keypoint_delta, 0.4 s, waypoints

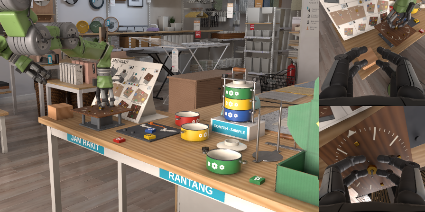R -244 382 1681, 0 100 0, 39 0 -92, 23, tips 18 -20 131, 18 19 131, -18 17 130, -18 -17 130. L -533 265 1783, 78 62 13, 17 0 -99, 21, tips 18 18 147, 18 -18 147, -18 -18 147, -18 18 147. Base. Camera 462, 0 22 98, 100 0 0

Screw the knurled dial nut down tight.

R502501501495500509504500490t500495500i500506500m500507500r500493500 L501500500500500495498500504t500500499i500500499m500500499r500500500 B500500500
